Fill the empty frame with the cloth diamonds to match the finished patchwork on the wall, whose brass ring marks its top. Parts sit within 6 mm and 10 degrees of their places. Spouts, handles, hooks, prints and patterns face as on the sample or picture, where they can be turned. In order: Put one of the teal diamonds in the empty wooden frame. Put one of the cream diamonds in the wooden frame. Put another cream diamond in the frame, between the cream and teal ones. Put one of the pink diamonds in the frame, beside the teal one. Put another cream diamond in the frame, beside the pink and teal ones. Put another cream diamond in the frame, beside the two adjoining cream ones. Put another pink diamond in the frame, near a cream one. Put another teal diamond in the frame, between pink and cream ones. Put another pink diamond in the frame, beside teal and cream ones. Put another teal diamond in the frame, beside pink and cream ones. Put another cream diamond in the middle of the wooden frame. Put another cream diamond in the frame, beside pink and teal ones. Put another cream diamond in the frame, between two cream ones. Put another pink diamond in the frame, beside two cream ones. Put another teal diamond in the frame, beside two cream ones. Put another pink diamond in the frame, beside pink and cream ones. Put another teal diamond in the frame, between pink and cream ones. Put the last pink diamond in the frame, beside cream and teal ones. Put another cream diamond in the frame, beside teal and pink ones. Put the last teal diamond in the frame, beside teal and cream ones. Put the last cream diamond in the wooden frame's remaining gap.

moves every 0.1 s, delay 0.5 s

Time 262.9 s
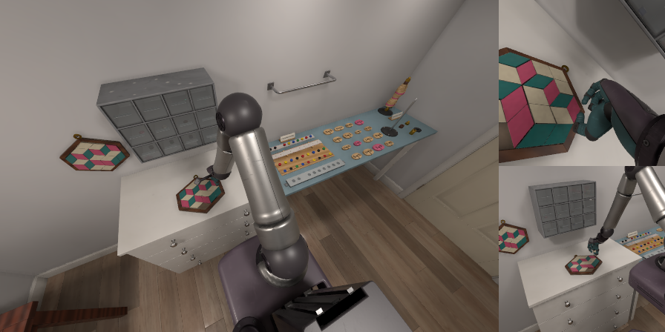C551 R456685370500600500451500587010t517528606i518564608m506544574r490540566l478539560e495552323

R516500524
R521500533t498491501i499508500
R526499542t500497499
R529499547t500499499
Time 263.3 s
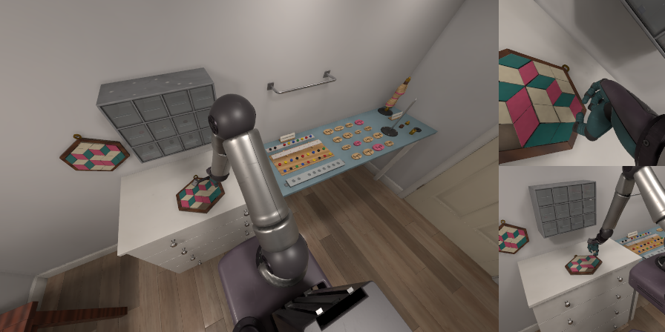C551 R456685370500600500451500587010t518529607i518565607m506543574r490540566l478539560e495552322

R531499550
R532499551
R530499547
R526499540
